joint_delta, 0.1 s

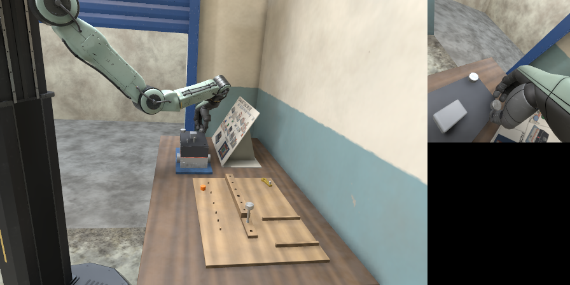R joints -49 39 65 37 -96 -75, 394 554 942, 0 0 -100, -65 76 0, 30, tips 19 32 148, 31 80 150, 8 81 150, -13 48 80. Torso joints 703. Base. Camera 748 -782 1343, -20 92 -32, 97 23 7

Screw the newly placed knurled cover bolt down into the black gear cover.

R500500500500500500497t500501500i500497500m500497500r500500500 B500500500
